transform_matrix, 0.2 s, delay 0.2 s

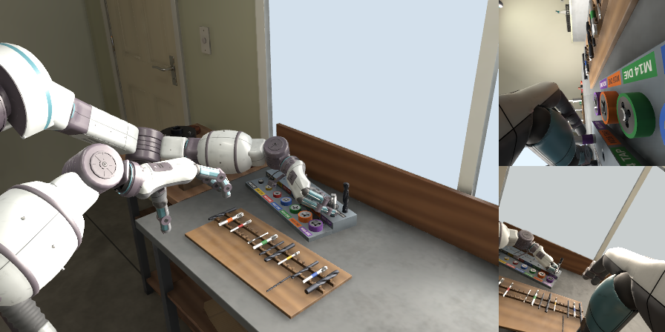R 578 162 282, 12 38 -92, 58 72 37, 119, tips 21 -14 152, 30 130 154, 6 130 154. L 760 605 64, 87 10 -49, -22 96 -18, 9, tips 21 -38 153, 24 -78 155, 9 -56 79. Base. Camera 1068 -556 790, -40 81 -44, 91 42 -5
right matrix: -0.807 0.579 0.119 0.578 0.576 0.725 0.379 0.162 0.133 0.374 -0.918 0.282; gripper: 0.119; thumb: 0.021 -0.014 0.152; index: 0.030 0.130 0.154; middle: 0.006 0.130 0.154
left matrix: -0.452 -0.217 0.865 0.760 -0.260 0.960 0.104 0.605 -0.853 -0.178 -0.490 0.064; gripper: 0.009; thumb: 0.021 -0.038 0.153; index: 0.024 -0.078 0.155; middle: 0.009 -0.056 0.079
base: 0.000 0.000 0.000

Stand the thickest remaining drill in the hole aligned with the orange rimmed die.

right middle: 0.006 0.130 0.155
left matrix: -0.467 -0.220 0.857 0.735 -0.278 0.956 0.094 0.597 -0.840 -0.194 -0.507 0.081; gripper: 0.007; thumb: 0.022 -0.037 0.153; index: 0.023 -0.078 0.155; middle: 0.009 -0.052 0.090
